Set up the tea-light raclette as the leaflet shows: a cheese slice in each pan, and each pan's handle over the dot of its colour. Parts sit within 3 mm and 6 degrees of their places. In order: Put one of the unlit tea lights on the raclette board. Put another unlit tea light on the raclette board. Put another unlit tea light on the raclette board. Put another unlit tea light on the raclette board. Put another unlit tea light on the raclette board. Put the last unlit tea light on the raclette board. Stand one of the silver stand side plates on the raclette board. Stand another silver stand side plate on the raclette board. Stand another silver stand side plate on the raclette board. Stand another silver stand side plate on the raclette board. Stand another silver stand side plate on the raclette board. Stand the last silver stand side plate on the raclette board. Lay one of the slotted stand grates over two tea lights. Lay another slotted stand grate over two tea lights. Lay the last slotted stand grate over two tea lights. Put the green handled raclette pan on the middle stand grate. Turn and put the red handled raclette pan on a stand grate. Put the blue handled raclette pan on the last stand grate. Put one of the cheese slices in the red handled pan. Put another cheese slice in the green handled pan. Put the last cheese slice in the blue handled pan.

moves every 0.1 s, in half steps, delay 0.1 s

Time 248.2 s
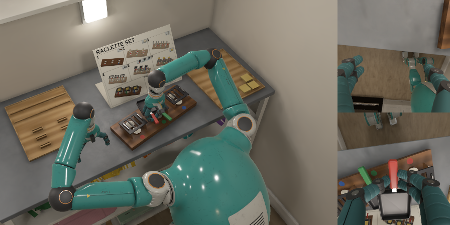C550 R496823516497600501413498451010t500486644i512513646m488513646e558774561 L437817466502600498582499557116t500567645i512434646m488435646e425786398

R457522464501468502500
R462526466499474503500
R474528477499482503500
R486528490
R497518497
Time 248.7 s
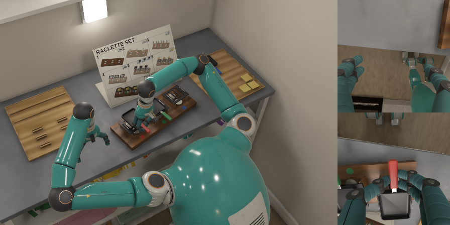C550 R486830508496600500427497432010t500486644i512513646m488513646e546779556 L437817466502600498582499557116t500567645i512434646m488435646e426786398

hold
hold
R501502504
R502506506e508496504
R503512503
R502516499
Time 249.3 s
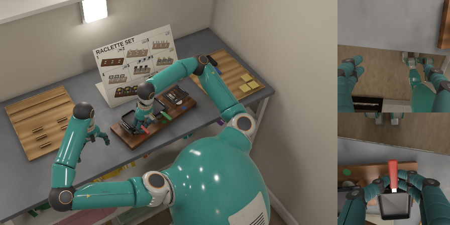C550 R486832508495600500427496432010t500486644i512513646m488513646e546780557 L437817466502600499582499557116t500567645i512434646m488435646e426786398

R500514500
R500510500
R500508500
R500506500
hold
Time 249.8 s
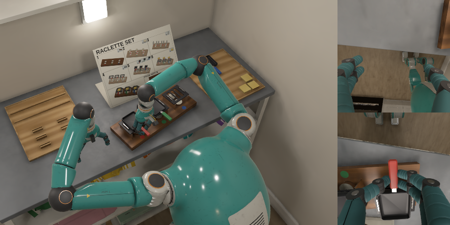C550 R487835508495600500427497432010t500486644i512513646m488513646e546781557 L437817466502600498582499557116t500567645i512434646m488435646e426786398

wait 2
Rt500512495i500490496m500488495
Rt500501500i500499500m500499500
Rt500499500i500501500m500501500
Rt500498500i500503500m500503500
Rt500497499i500503499m500503499
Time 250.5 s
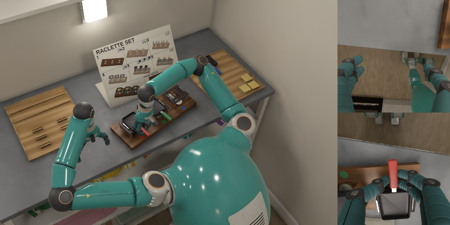C550 R487835508495600500427497432013t500484645i512514646m488514647e546781557 L437817466502600499582499557116t500567645i512434646m488435646e426786398

Rt500494500i500506500m500507500
Rt500494500m500506500
Rt500496501i500504501
hold
hold
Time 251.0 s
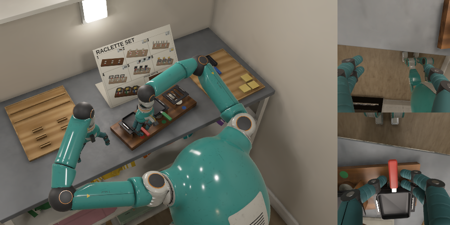C550 R487835508495600500427497432027t500477645i512521646m488522647e546781557 L437817466502600499582499557116t500567645i512434646m488435646e426786398

Ri500501500
hold
R500488500
R500468500
R511456515
R532454540
R550464564501502497500
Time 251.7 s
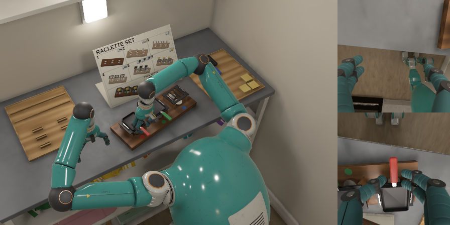C550 R488830510495600500427497432027t500477645i512522647m488522647e547779557 L437817466502600499582499557116t500567645i512434646m488435646e426786398

R561480577e580496539
R563492585499502498500e589504540
R563498585499504498500e590510536
R565500584
R565500584502502499500
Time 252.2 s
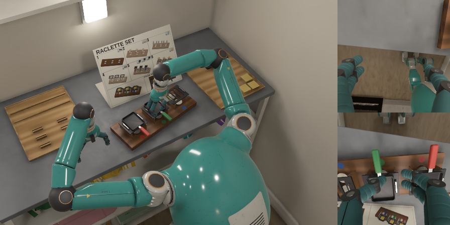C550 R504824530496600500425497434027t500477645i512522647m488522647e569779567 L437817466502600499582499557116t500567645i512434646m488435646e426786398

R566500586501504497500
R566500586
R563500585501504497500e585510504
R563500585e583508498
R566498586e576510494
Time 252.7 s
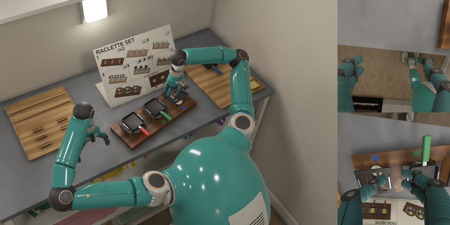C550 R521824553497600500423498436027t500477645i512522647m488522647e593784572 L437817466502600499582499557116t500567645i512434646m488435646e426786398

R565500584499504498500e569512492
R565500584e562512490
R563500585501504497500e555508488
R563500585
R565500584502502499500
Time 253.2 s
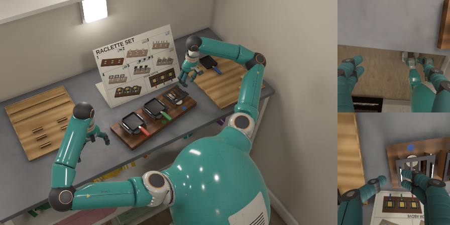C550 R540824577498600500422498438027t500477645i512522647m488522647e612786569 L437817466502600499582499557116t500567645i512434646m488435646e426786398

R565500584502504499500
R565500584501504497500
R563500585
R563500585501502497500
R566502586501504497500
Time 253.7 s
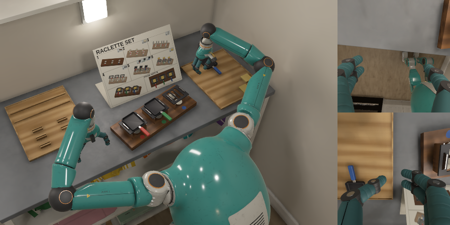C550 R559824602499600500420499440027t500477645i512522647m488522647e621789567 L437817466502600499582499557116t500567645i512434646m488435646e426786398

R565504584
R561512579502502499500e498500501
R553524573502504499500
R543534560
R530546541501502497500
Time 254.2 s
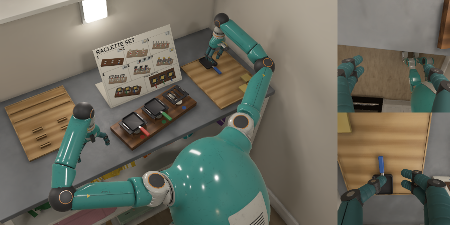C550 R575827622499600500418499442027t500477645i512522647m488522647e621790567 L437817466502600499582499557116t500567645i512434646m488435646e426786398

R518546524
R508538510
R501524504
hold
R500502500
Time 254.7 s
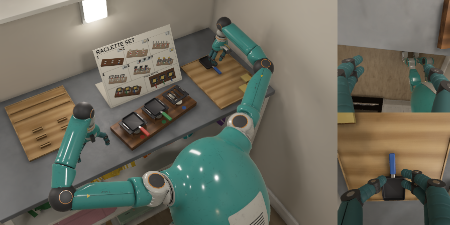C550 R580837628500600500418500443027t500477645i512522647m488522647e621793568 L437817466502600499582499557116t500567645i512434646m488435646e426786398

hold
hold
R504524499500502500500
R508544498498504501500
R506542498
R502530499
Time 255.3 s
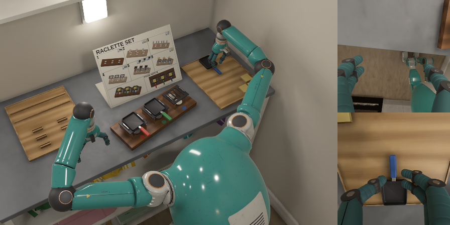C550 R580843628501600500417500444027t500477645i512522647m488522647e622794568 L437817466502600499582499557116t500567645i512434646m488435646e426786398

R500530500
R500532500
R500528500
R500520500
hold
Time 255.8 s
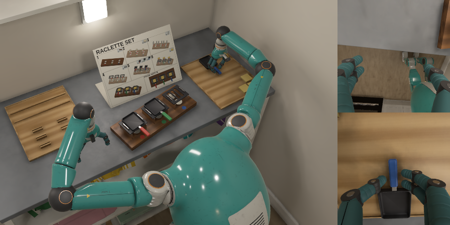C550 R581851628500600499417500445027t500477645i512522647m488522647e624796567 L437817466502600499582499557116t500567645i512434646m488435646e426786398

R500502500
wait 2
Rt500505500i500495500m500495500
hold
Rt500505500i500495500m500495500
Rt500505500i500495500m500495500
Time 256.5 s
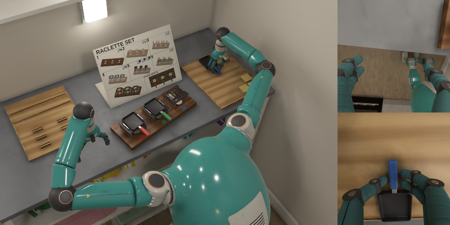C550 R581852628500600500417500445021t500481645i512519647m488519647e624796567 L437817466502600499582499557116t500567645i512434646m488435646e426786398

Rt500505500i500495500m500495500
Rt500505500i500495500m500495500
Rt500504499i500497499m500497499
Rt500515493i500489495m500489495
Rt500524486i500481491m500481491
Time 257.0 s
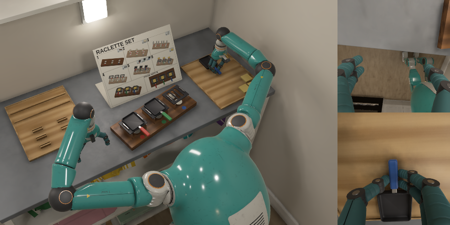C550 R581852628500600500417500445013t500485646i512515647m488515647e624796567 L437817466502600499582499557116t500567645i512434646m488435646e426786398

Rt500527484i500479490m500479490
Ri500479490m500479490
Rt500526486i500478490
Rm500478490
hold
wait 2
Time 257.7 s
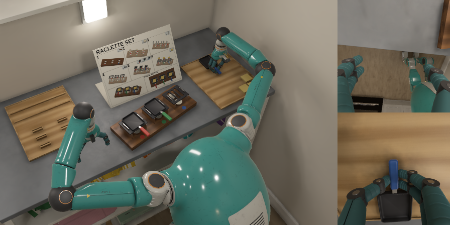C550 R581852628500600500417500445010t500487645i512514646m488514646e624796567 L437817466502600499582499557116t500567645i512434646m488435646e426786398

R500490500
R500470500
R496444495
R492424488503498501500e500476494
R482418472503496501500
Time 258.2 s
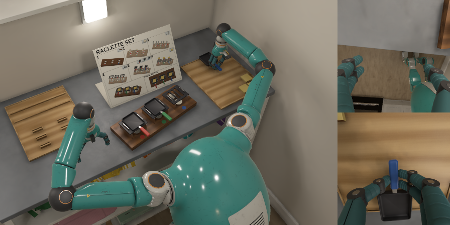C550 R580844627500600500417500444010t500487645i512514646m488514646e623795567 L437817466502600498582499557116t500567645i512434646m488435646e426786398

R471426450500496500500
R459444431498494501500
R451466419499494503500
R448482412501494502500
R446494410501494502500
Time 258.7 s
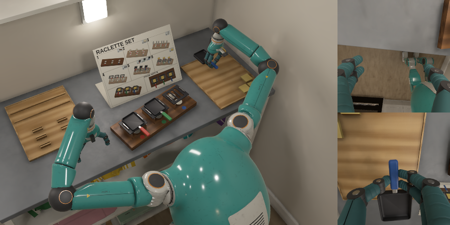C550 R570828611499600501420499440010t500487645i512514646m488514646e626790565 L437817466502600498582499557116t500567645i512434646m488435646e426786398

R446500410499494503500
R446502410
R446500412499496503500e489492504
R444500411499494503500e485490505
R446500410497494503500
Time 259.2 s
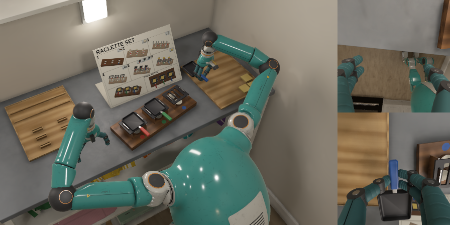C550 R555828586498600501423499436010t500487645i512514646m488514646e626789564 L437817466502600498582499557116t500567645i512434646m488435646e426786398

R446502410497494503500
R447502414499494503500
R451502419499494503500
R457504432499496503500
R464508442
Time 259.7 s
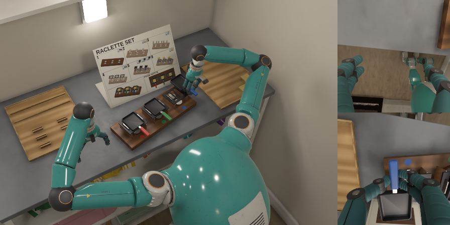C550 R541829563496600500426497432010t500487645i512514646m488514646e617787568 L437817466502600498582499557116t500567645i512434646m488435646e426786398

R476512457501498502500
R485516473e484496503
R492516488498498501500e492496501
hold
hold
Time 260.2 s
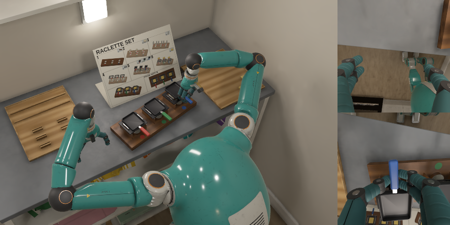C550 R536832555495600500427497431010t500487645i512514646m488514646e610787570 L437817466502600499582499557116t500567645i512434646m488435646e426786398

R500498500
hold
R502502499
R503504497
R503508497
R502510499
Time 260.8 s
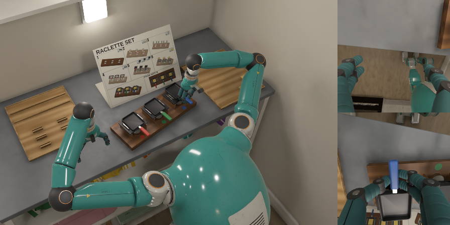C550 R536833554495600500428496431010t500487645i512514646m488514646e611787570 L437817466502600499582499557116t500567645i512434646m488435646e426786398

R500512500
R500512500t500525487
R500510500
R500506500
hold
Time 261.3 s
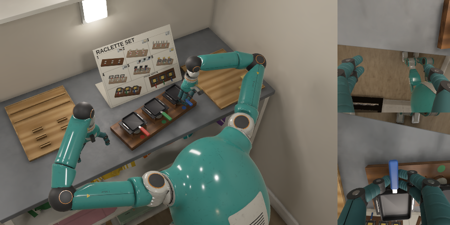C550 R536836554495600500428496431010t500487645i512514646m488514646e611788570 L437817466502600499582499557116t500567645i512434646m488435646e426786398

hold
R500500500
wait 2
R500500500t500513494i500488495m500488495
Rt500501500i500499500m500499500
Rt500499500i500501500m500501500
Rt500498500i500503500m500503500
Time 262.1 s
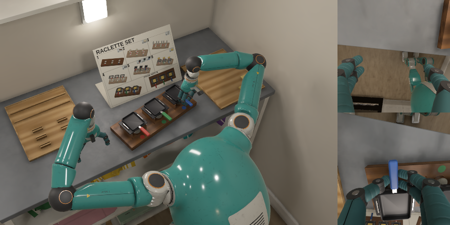C550 R536836554495600500427496431012t500485645i512515647m488515647e611788570 L437817466502600499582499557116t500567645i512434646m488435646e426786398

Rt500497500i500504500m500504500
Rt500494500i500506500m500506500
Rt500494500
hold
hold
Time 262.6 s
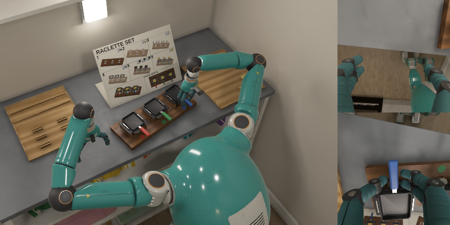C550 R536836554495600500428496431025t500479645i512521647m488521647e611788570 L437817466502600499582499557116t500567645i512434646m488435646e426786398

Rt500499500
Rt500499500
hold
R500492500
R500476500
R500466500
R500464500
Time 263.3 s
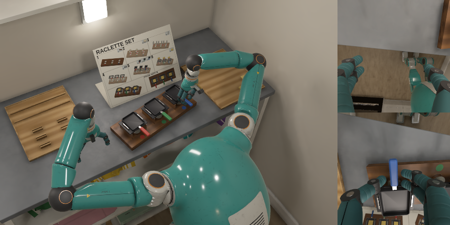C550 R536833554495600500427496431028t500477645i512522647m488522647e611787570 L437817466502600498582499557116t500567645i512434646m488435646e426786398

R500474500
R500486500
hold
hold
hold
R516494511t500492500i500509500m500508500
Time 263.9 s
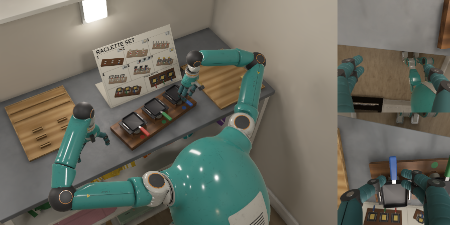C550 R536828554495600500427496431028t500477645i512522647m488522647e610786570 L437817466502600499582499557116t500567645i512434646m488435646e426786398

R536488526500502500500t500485500i500515500m500515500
R559490544500504500500t500487500
R575494556499504498500
R586496563499504498500
R588498564501506497500
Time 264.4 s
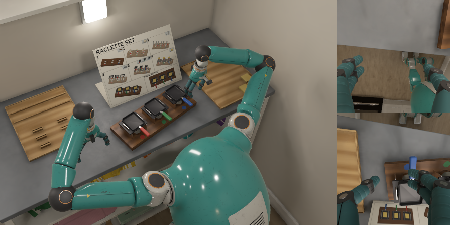C550 R548826563495600500426496433055t500463645i512535647m488535647e623787565 L437817466502600499582499557116t500567645i512434646m488435646e426786398

R591500565501506497500
R591500565499506498500
R589500566499506498500
R589500566501506497500
R591500565501504497500
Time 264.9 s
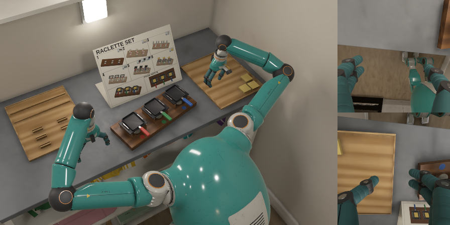C550 R573826581496600499422496437057t500463645i512536647m488536647e641788553 L437817466502600499582499557116t500567645i512434646m488435646e426786398

R591500565501504497500e527506474
R591500565501506497500
R589500566499506498500
R589504566499506498500
R586510564501506497500
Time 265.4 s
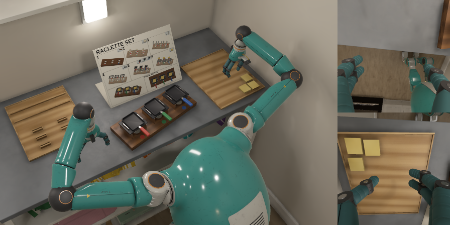C550 R600826600497600499419497441057t500463645i512536647m488536647e648788546 L437817466502600499582499557116t500567645i512434646m488435646e426786398

R580526558501506497500
R569540551
R548550537501504497500
R528554522
R512548511
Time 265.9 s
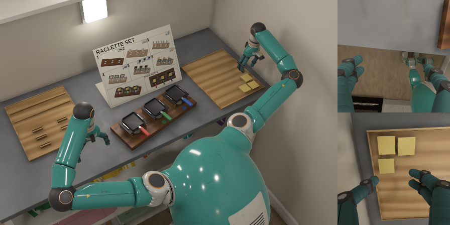C550 R617834613498600498417498444057t500463645i512536647m488536647e648788546 L437817466502600499582499557116t500567645i512434646m488435646e426786398

R505536503
R500520500
hold
hold
R500500500
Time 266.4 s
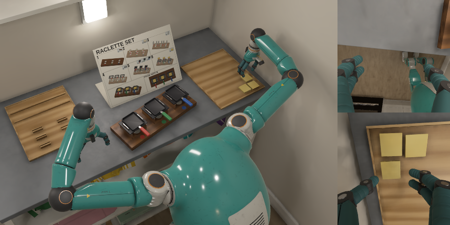C550 R619842614499600499417498445057t500463645i512536647m488536647e648788546 L437817466502600499582499557116t500567645i512434646m488435646e426786398

R500502500
R505518503
R509536503
R509540503
R503532501
R500522500
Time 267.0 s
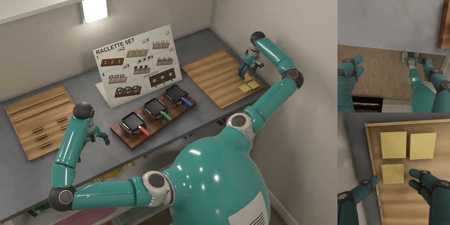C550 R621848615499600499416498445057t500463645i512536647m488536647e649788546 L437817466502600499582499557116t500567645i512434646m488435646e426786398

R500512500
R497506499
R495502497
R495502497
R497502497
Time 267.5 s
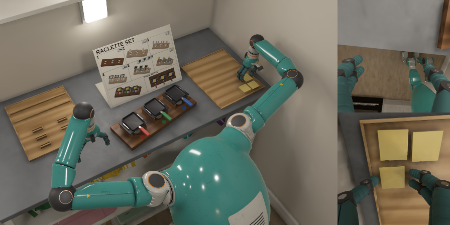C550 R620851615499600499417498445057t500463645i512536647m488536647e649789546 L437817466502600499582499557116t500567645i512434646m488435646e426786398

R497506499
R499508498
hold
R500502500
hold
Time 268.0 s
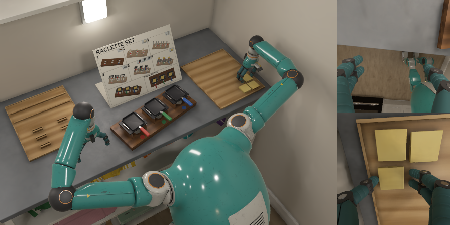C550 R620852614499600499417499445057t500462645i512536647m488536647e649788546 L437817466502600499582499557116t500567645i512434646m488435646e426786398

hold
Rt500508500i500492500m500491500
Rt500512500i500488500m500488500
Rt500512500i500488500m500488500
Rt500502499i500499499m500499499
Rt500505499i500498499m500498499
Rt500508497i500496498m500495498
Ri500495499
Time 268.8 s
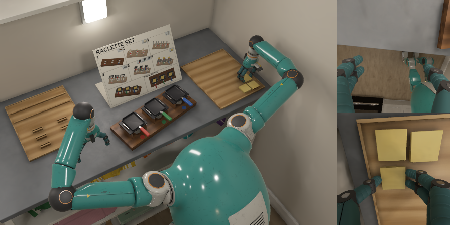C550 R620852614499600499416499445044t500468645i512530646m488530647e649788546 L437817466502600499582499557116t500567645i512434646m488435646e426786398

Rt500509498i500493499m500493499
hold
R500502500
R500494500e504506499
R500476500
R497452499501504502500
R494430494500510500500
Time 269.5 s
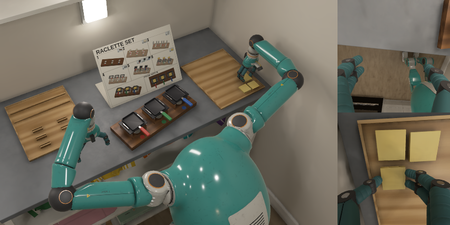C550 R620850614499600499417498445042t500470645i512529646m488528647e649789546 L437817466502600499582499557116t500567645i512434646m488435646e426786398

R479416486500516500500
R460414475500520500500
R440428463500524500500
R423452451500524500500
R414474444498524501500
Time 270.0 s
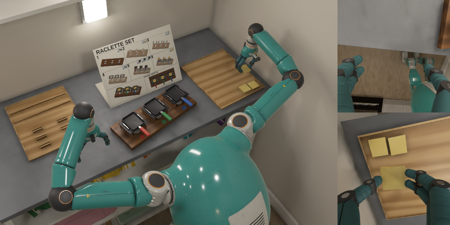C550 R611830609498600500409498459042t500470645i512529646m488528647e649788546 L437817466502600498582499557116t500567645i512434646m488435646e426786398

R409490441498524501500
R407498442498524501500
R407502442498526501500
R409502441499526503500
R407500440499524503500
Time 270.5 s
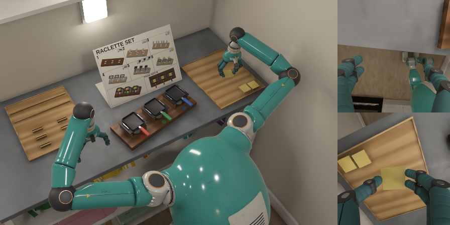C550 R586826593499600500402499481042t500470645i512529646m488528647e645787550 L437817466502600498582499557116t500567645i512434646m488435646e426786398

R407500442499524503500
R407500442498526501500
R407500442498526501500e440498543
R407500440499524503500
R409498441501524502500
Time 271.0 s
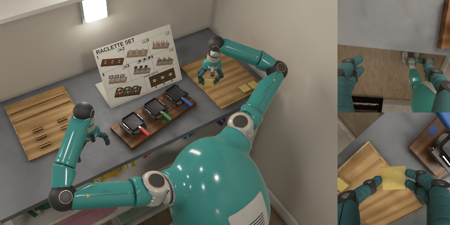C550 R561827577499600500400499504042t500470645i512529646m488528647e632788561 L437817466502600498582499557116t500567645i512434646m488435646e426786398

R409500441498526501500
R407500442498526501500
R407500442498524501500
R409500441499524503500e405486518
R409500439501524502500e403482511
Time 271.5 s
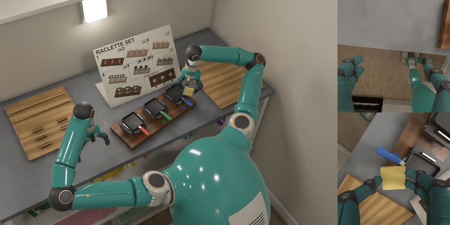C550 R536826561499600501404499527042t500470645i512529646m488528647e608786571 L437817466502600498582499557116t500567645i512434646m488435646e426786398

R409500441501524502500e398484504
R407500442498526501500e396486496
R407500442498526501500
R409500439501524502500
R409500439501524502500
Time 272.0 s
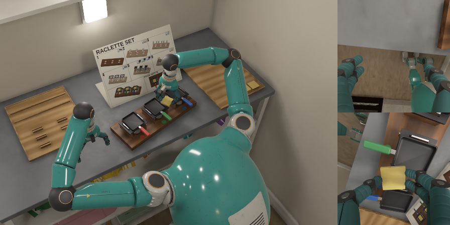C550 R510826544499600501413499549042t500470645i512529646m488528647e579782571 L437817466502600498582499557116t500567645i512434646m488435646e425787398

R407500442499524503500
R410500443499524503500e409486458
R415502446500522500500e416486454
R425504451500518500500
R438508459501514502500
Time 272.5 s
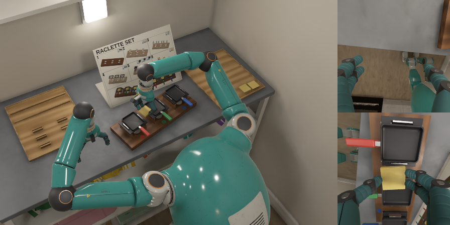C550 R485826529499600501426499567042t500470645i512529646m488528647e552779560 L437817466502600498582499557116t500567645i512434646m488435646e426786398

R455514471501510502500
R472518484
R487516492
R495508497
hold
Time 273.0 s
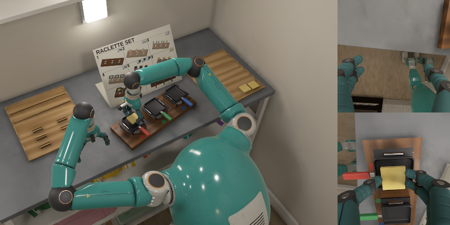C550 R474830522499600502431498573042t500470645i512529646m488528647e541780554 L437817466502600498582499557116t500567645i512434646m488435646e426786398

R500500500
hold
R500502500
R499508503
R499514504
R499516503
